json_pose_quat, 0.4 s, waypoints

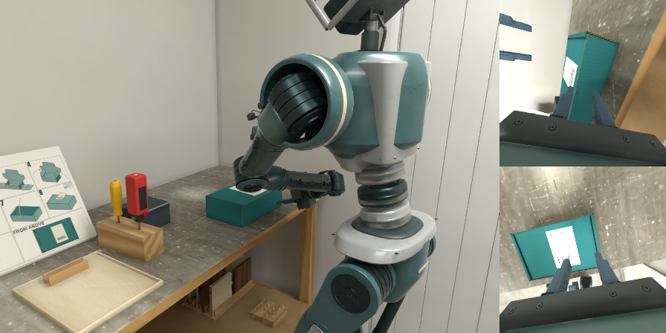R 489 -161 182, 16 3 -99, 14 -99 0, 45. L 370 -118 82, 92 13 -37, -36 -5 -93, 35. Base. Camera -367 804 507, 66 -70 -27, -73 -69 0
{"right": {"position": [0.489, -0.161, 0.182], "rotation": [0.008, -0.994, -0.070, -0.083], "gripper": 0.045}, "left": {"position": [0.370, -0.118, 0.082], "rotation": [0.426, -0.624, 0.543, -0.367], "gripper": 0.035}, "base": [0.000, 0.000, 0.000]}

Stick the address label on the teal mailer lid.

{"done": true}
